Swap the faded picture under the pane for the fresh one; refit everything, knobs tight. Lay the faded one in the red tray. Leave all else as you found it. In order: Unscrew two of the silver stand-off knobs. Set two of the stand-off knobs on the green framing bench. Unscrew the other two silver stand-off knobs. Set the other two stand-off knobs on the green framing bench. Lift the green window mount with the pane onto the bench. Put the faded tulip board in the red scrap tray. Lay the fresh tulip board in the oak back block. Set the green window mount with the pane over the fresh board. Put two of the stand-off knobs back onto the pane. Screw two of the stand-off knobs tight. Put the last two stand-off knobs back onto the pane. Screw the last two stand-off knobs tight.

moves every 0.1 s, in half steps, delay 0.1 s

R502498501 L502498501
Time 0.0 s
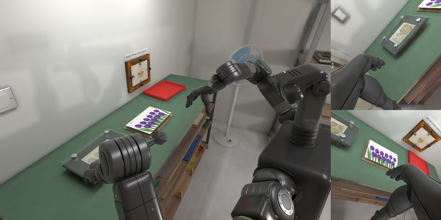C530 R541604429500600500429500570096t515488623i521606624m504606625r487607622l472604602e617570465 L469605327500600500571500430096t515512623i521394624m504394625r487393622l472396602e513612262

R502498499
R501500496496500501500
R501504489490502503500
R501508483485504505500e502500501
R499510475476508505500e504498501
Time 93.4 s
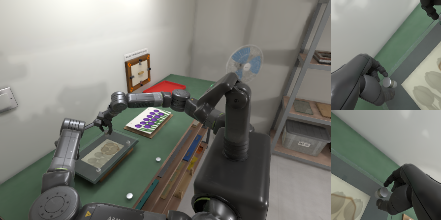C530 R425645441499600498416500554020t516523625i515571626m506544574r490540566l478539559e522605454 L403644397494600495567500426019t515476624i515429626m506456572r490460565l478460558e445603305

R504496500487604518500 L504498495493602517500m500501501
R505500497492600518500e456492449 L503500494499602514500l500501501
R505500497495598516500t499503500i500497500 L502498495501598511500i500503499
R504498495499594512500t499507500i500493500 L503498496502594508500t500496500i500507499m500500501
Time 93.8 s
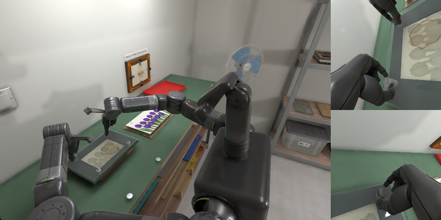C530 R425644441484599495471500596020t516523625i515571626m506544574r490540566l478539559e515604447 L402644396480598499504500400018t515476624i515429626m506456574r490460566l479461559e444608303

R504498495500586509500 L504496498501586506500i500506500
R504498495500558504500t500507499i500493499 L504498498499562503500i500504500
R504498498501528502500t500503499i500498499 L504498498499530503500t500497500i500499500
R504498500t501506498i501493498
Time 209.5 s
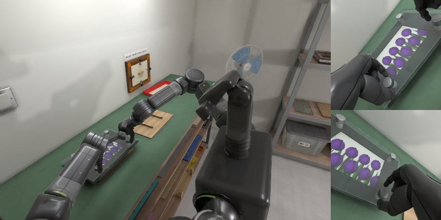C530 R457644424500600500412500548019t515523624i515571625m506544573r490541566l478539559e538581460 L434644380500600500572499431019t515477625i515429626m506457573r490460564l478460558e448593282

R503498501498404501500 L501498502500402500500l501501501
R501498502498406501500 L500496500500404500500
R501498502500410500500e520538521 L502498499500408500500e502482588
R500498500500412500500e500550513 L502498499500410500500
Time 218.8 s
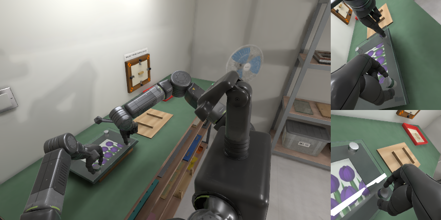C530 R457644424501600500494500600019t514523624i515570625m507544565r490542558l478540553e521577442 L433645380500600500480500402018t514477624i515430626m507456566r490458558l478459553e446606283

R501498502498404501500m500500506r500500504l500500502 L504498503500404500500m500500506
R503498501501406502500m500500502r500501503l500500502 L503498501502406499500m500500502r500499503l500499503e507454508
R503498501501406502500m500500502r500500502 L503498501502404499500i500501500m500500502r500500502l500500502
R503498501500408500500r500500502l501500502 L503496501500406500500m500500502e501456543
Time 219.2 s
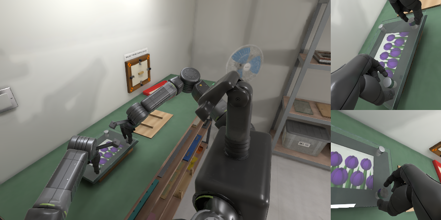C530 R457645424500600500434500575019t514523624i515571626m507543573r490541564l478539557e533577455 L433645380500600499543499410019t514477624i515429625m506456572r490459564l478460558e448597279

R504498503498406501500l501500502 L503498501500404500500r500501501
R503498501498404501500r500500501 L501496502500402500500r500500501l501500501
R503500501498404501500l500500501 L501500502500402500500e498474585
R501498502500408500500 L500498500498406501500
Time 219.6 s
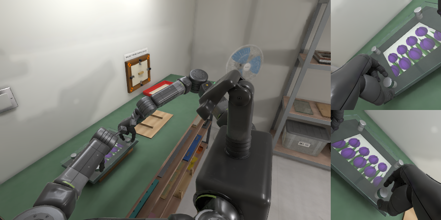C530 R457644424500600500402500521019t514523624i515571626m507543574r490541566l479539559e545583465 L434645380501600500589500454019t514477624i515429625m506457574r490460566l479461559e448590289

R501496502500412500500 L501498497498410501500
R501496497500410500500e497564515 L504496498500410500500e505492584
R501498497500408500500e478590510 L504498498500408500500e516482587
R502500499500406500500i500497499e461602499 L502500499499406498500t501499500e527462588
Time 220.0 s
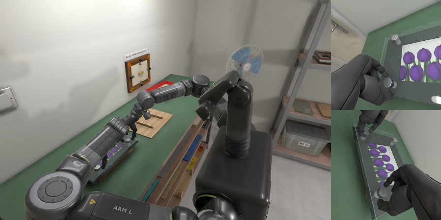C530 R457644424500600500408501460019t514523624i515571626m507543574r490541566l479539559e548593470 L433644380500600500599500515019t514477624i515429625m506457574r490460566l479461560e448587306

R503500501498410501500t501504500i500494499 L502498499499410498500t501495500i500504500e538450586
R502498499498414501500i500495500 L502496499500416500500e532468571
R501496497501440502500t500504500i500496500 L501496497501442502500t500495500i500504500
R502498495501470502500t500504500i500501500 L503498496500472500500t500496500i500501500
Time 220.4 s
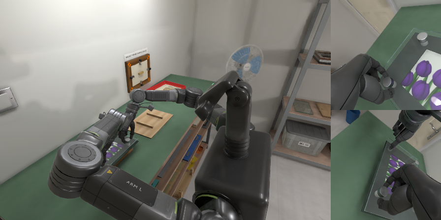C530 R457645425500600499442500419016t515525624i515567625m507543574r490541566l479539559e540608468 L434645380500600500576500564015t515474624i515431625m506457574r490460566l479461560e454579321

L503498496t500496500i500499500
Rt500504500 Lt500499500i500502500
Rt500504500 Lt500493498i501508498m500500498r500500498l500500499
Rt501500500i500499500 Lt501488496i502514496m500500497r500500497l500500497
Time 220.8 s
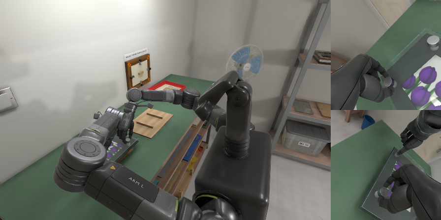C530 R457644425500600499459499409012t515529624i515568625m507543574r490541566l479539559e538608467 L434644380500600500563500578011t516470625i515432625m506457574r490460566l479461560e455580324

Rt501504499i501494499m500500499r500500499l500500499 L501498497500500500500t501486495i502515495m500500497r500500497
R498498496502500499500t501510497i502488497m500500497r500500497l501500498 L500498496t501486495i502515496m500500497r500500497l501500497
Rt501515496i502485496m500500497l501501497 Lm500500497r500500497
Rm500500497r500500497 Lm500500497r500500497l501499498
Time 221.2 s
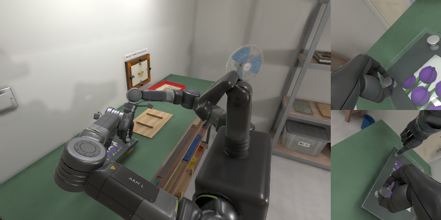C530 R457645425500600500459499409010t515530624i515566625m507543573r490541565l478539559e537608467 L434645380500600500563500578008t516469624i515434625m507456571r490460563l479461557e455580324

Rt501515495m500500497r500500497l501500498 Lm500500497r500500497l500500498
Ri502487496m500500497r500500497l500500498
Rm500500497r500500497l500500498 Lm500500497r500499497l500500498
R501496497500508500500m500500497r500500497l500500498 L501498497500508500500
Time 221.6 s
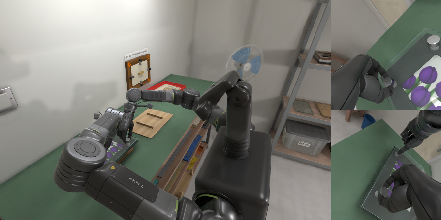C530 R457645425500600500459500409008t516531624i516565625m507543568r490541561l479540555e537608467 L434645380500600500563500578009t516469624i515435625m507456567r490460559l479460554e455580324

R501496497500536500500 L501498497500536500500m500500497l500499498
R501494497500564500500m500500497r500501498l500501498 L501498497500564500500i502513496m500499498r499499499e495482457
R501494497500584500500 L501498497500584500500
R501494497501592502500e544460517 L501498497502592499500
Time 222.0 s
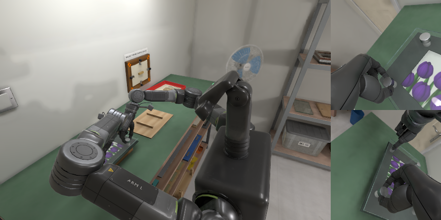C530 R457645425500600500446500416008t515531624i516565625m507543566r490540558l479540553e541607469 L434645380500600499574500567009t516469624i515435625m507456564r490459557l479460552e454579319

R501494497501594502500m500501499r499501499l500501499 L499498498502594499500r500499499l500499499
R501494497500596500500 L499496498502596499500e487506414
R499496498500594500500e496446489 L499496498501594502500
R499494498500596500500m500501499r500501499 L501498497501596502500
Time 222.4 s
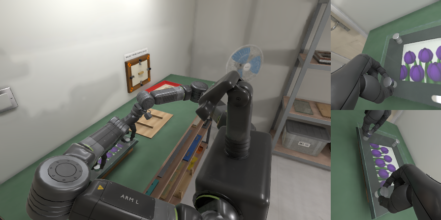C530 R457645424500600500405500470008t515531624i516564625m507544563r490542557l478541551e548599471 L434645380501600499600499503009t516469624i515435625m507455563r490458556l478458551e452578304

R499496498500600500500 L501498497502596499500e494526414
R499494498500600500500 L502498499502596499500
R500494500501596502500 L502498499500594500500e501522436
R500496500500594500500t504516496e435474451 L502498499500594500500
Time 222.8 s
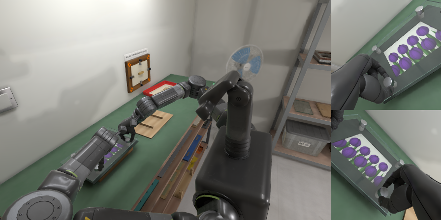C530 R457645424500600500404501528009t514531624i516564625m507545562r490543556l478541551e542590466 L433645380500600500586500448009t516469624i516435625m507455563r490458556l478458551e450582287

R500494500500590500500 L502496499500588500500
R500494500502588499500 L503496501502586499500
R500494500502586499500 L503496501502586499500e484570491
R502494499499590498500e441484437 L503496501501590502500e477594512
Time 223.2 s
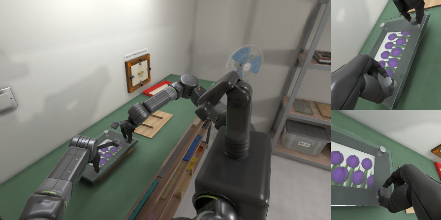C530 R457645424499600500444500583009t514530624i516564625m507545562r490543556l478541551e530587457 L433645380500600499533499406009t516469624i515435625m507455563r490458556l478458551e450589279

R502496499499596498500e445464423 L502498499501596502500e477598533
R502494499499592498500e451470427 L504498498500592500500
R502494499502586499500t505514496i501489497e456488435 L504496498500586500500t501487497i502512497r500499500
R504494498499564498500t502506499i500495499e469498455 L504496500500564500500t501495499i501506499
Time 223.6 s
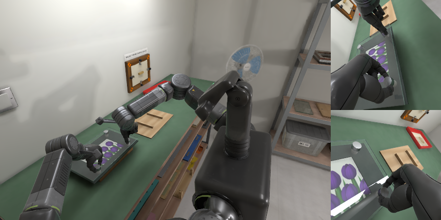C530 R456645424500600500495500600009t514531624i516564625m507545562r490543556l478541551e520582444 L433645380500600500479500402009t516469624i515435625m507455563r490458556l478458551e446605284

R504494498499536498500t500499500i501500500 L504496500501536502500t500501500i500501500r500501500
R504496500499516498500i501500500 L504496500501514502500t500502500i500500499r500501500
R504498500499504498500t500498500i500501500 Lt500502500i500499500
R504498498500480500500t500498500 L502498499500480500500t500502500i500499500
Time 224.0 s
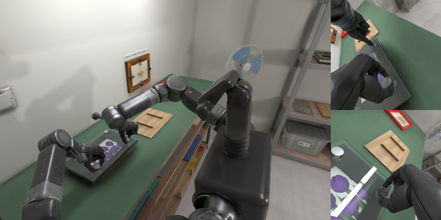C530 R456644424500600500532500595012t514529625i516567625m507545562r490543556l478541551e515582438 L433645380500600501444500417011t515470624i515432625m507455563r490458556l478458551e445607290

R502498499498448501500t500497500i500503500 L502498499498448501500t500502500i500498500
R504498500500424500500t500497500e538484541 L502498499498422501500
R504498500500410500500i500502499 L503496501500408500500e513462448
R504498500500404500500t501497500m500499504r500499502l500500502 L503496501502404499500
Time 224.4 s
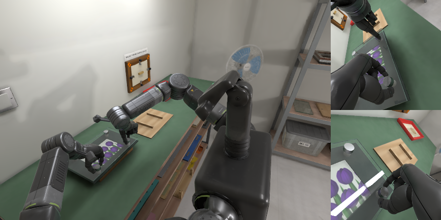C530 R456644424500600500504500600016t514526625i516569625m507545562r490543556l478541551e519580442 L433645380500600499471499404015t515472624i515430625m507455563r490458556l478458551e446605284

R503498501500406500500i499500500m500498507r500498506l500499503e558494557 L504496503501406502500t500503500m500501503r500501502l500501502
R504498503500408500500m500499508l501497504 L504498503500408500500i500501500m500501504l500501503
R501498502500408500500m499500506l501498505 L504498503500408500500l501502502e506452515
R503498501498408501500m499500505r500500502l500500503 L503498501500406500500m500500505r500500502l501502503
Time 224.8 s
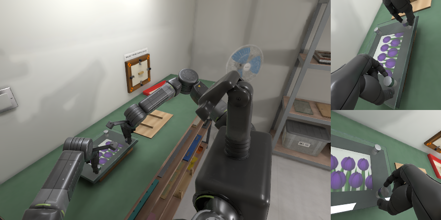C530 R457644424500600501449500586018t514524625i515570625m507543568r490541560l478541554e531578453 L433645380500600500526500403016t515474624i515430625m507456565r490459557l478459552e448597279

R503498501498408501500m500500502r500500502l500501503 L501496502501406502500t500501500i500499500m500500506r500501506l501502503
R504498503500406500500m500500502r500500502l500500502e560526547 L501496502501404502500m500500505l500500505e500464564
R503498501500404500500r500500502e554518537 L501498502500402500500r500500504
R503498501500404500500r500500502 L502496499500402500500m499500502r500500502l500499503
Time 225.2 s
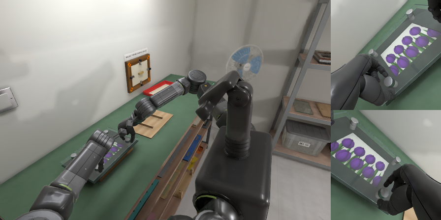C530 R457644424500600500405500532018t514524625i515570625m506543573r490541564l478540558e543583464 L433645380500600500583500444017t515476624i515430625m507457572r490460563l479462557e448589287

R502496499498408501500l501500501 L502496499500406500500r500500502
R500498500498412501500 L502498499500410500500m500500501
R499498498500410500500e490574515 L503500501499410498500t500501500
R500498500500408500500e472594506 L502498499499408498500e517488586
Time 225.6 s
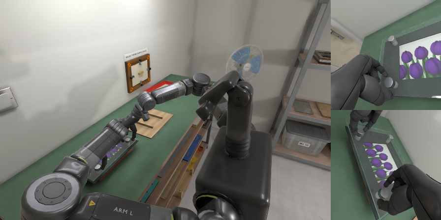C530 R457644424500600500405500470018t514524625i515570625m506543574r490541566l479539560e548590469 L433645380500600500600500505018t515476624i515429625m506457574r490460566l478461559e449585303

R502500499500406500500t501504500i500498500e456600494 L504500498499408498500t500499500i500501500e528468585
R504500498500410500500t501506500i500496500 L502498499498412501500t500496500i500504500e536460583
R503498496500422500500i500496500 L502496499499422503500
R503496496500450500500t500505500i500496500 L501494497501450502500t500497500i500504500e516494542
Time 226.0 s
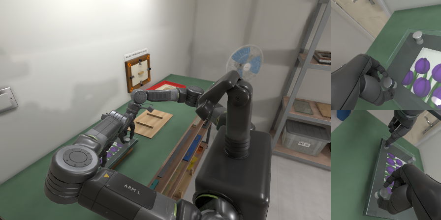C530 R457645425500600500440500420014t515527625i515569625m506543574r490541566l479539560e541607469 L433645380500600500578500562016t515475624i515431625m506457574r490460566l478461559e454580319

R501498497500478500500t500499500i500496500 Lt500497500i500504500
Rt500499500i500495500 Li500504500
R501496497501500502500t500502499i500499500 L503498496t500502500i500504500
Rt500509498i501494498m500500499r500500499l500500499 Lt500498500i500502500
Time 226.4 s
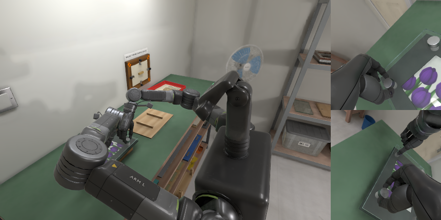C530 R457644425500600499460500409012t515527625i515565626m506543574r490541566l479539560e537609467 L433644380500600500563500578012t515473624i515435625m507457574r490460566l478461559e456579324

Rt500512497i501492497m500500497r500500497l500500497 Lt501491498i501507498m500500499r500500499l501500499
R501496497t500510498 L502498499t501485496i501512496m500500497r500500497l501500497
Rt500510498i501492498m500500497r500500497l501500497 Lt501484495i502514495
Rm500500497r500500497 L502498499t501484496i502514496m500500497r500500497l500500497
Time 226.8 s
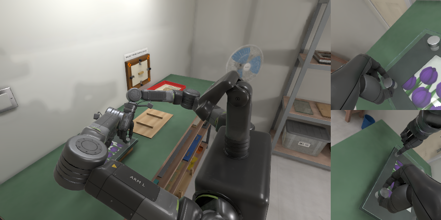C530 R457645425500600500459500409009t515530624i515564625m506543572r490541563l479539557e537609467 L433645380500600500563500578010t515472624i515437625m507457572r490460564l479461558e456579324

R501494497t500510497m500500497l501501498 Lm500500497r500500497
Ri501491497m500500497r500500497l500500498 Lm500500497r500500497l500500498
Rt500511497m500500497l500500498 Li503515495m500500497r500500497l501499498
Ri501490497m500500497r500501497l500500498
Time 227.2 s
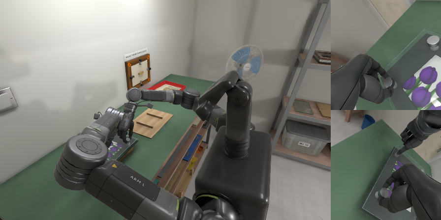C530 R457644425500600500459500409009t516530624i516564625m506543568r490540560l479540555e537609467 L434645380500600500563500578009t515471624i515436625m507457569r490460561l479460555e456579324

Rt500512497i501489497m500500497l500501498 Lm500500497r500499497l500499498
R501494497500516500500t501515496i502487496r500501498 L502498499500516500500
R501496497500544500500m500501498r500501498l500501499 L502498499500544500500m500500497l500500498
R501496497500572500500i502487496l500501499 L501498497500570500500m500499498r499499499l500499498
